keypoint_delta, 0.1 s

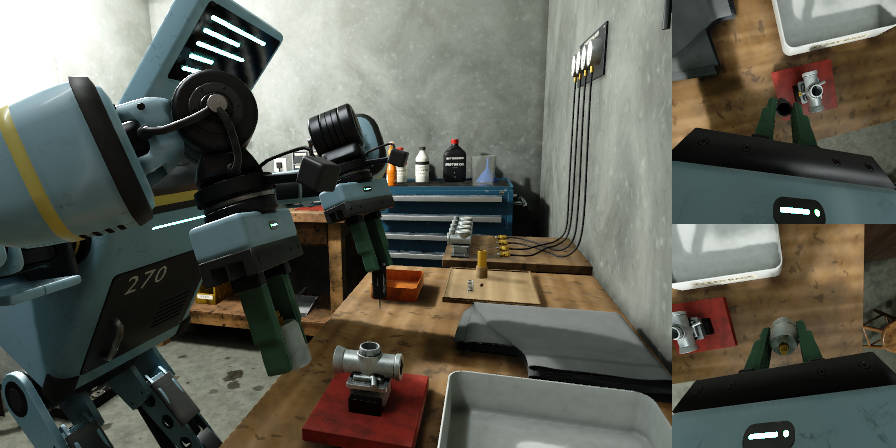R -49 177 369, 27 94 -18, -24 -11 -96, 34. L 57 179 661, 27 93 -26, -69 0 -73, 21. Base. Camera 376, -1 18 98, 100 3 0

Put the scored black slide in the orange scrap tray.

R500500500498498491502500509 L507501545518500515500500513
